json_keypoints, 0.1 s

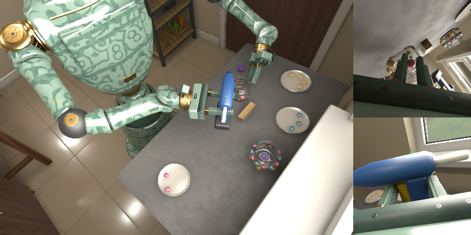R 568 176 1035, 73 69 0, 69 -73 1, 50. L 449 417 842, 44 -75 -50, 71 -6 70, 18. Base. Camera 852 -113 1625, -50 19 -84, 57 81 -16
{"right": {"points": [481.2, 93.4, 1035.5, 544.4, 201.3, 1034.7, 592.6, 150.1, 1035.5]}, "left": {"points": [397.0, 506.7, 901.7, 462.8, 416.0, 854.8, 436.0, 418.1, 828.3]}, "base": [0.0, 0.0, 0.000]}

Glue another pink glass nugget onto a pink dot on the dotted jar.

{"right": {"points": [481.0, 93.2, 1035.9, 544.8, 200.5, 1035.5, 591.8, 150.6, 1036.1]}, "left": {"points": [397.2, 505.7, 902.0, 468.2, 414.5, 860.2, 431.2, 417.4, 823.7]}}
